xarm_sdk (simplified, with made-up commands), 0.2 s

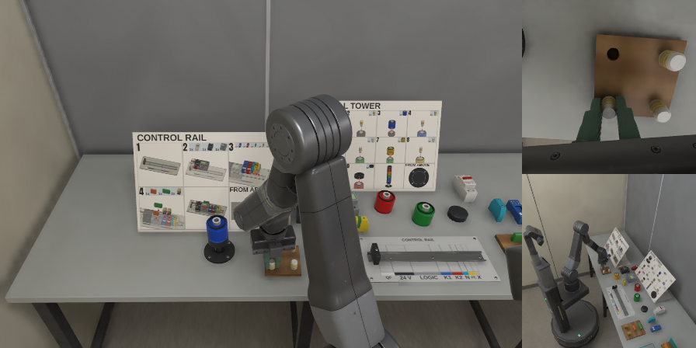R 440 -22 34, 0 0 -100, -29 -96 0, 17. Base. Camera -155 313 918, 69 -35 -64, -45 -89 0
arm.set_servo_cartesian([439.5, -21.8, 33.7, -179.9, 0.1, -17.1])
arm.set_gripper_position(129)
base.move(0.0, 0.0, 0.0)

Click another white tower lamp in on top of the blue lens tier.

arm.set_servo_cartesian([439.5, -21.9, 49.0, -179.9, 0.1, -17.1])
arm.set_gripper_position(83)
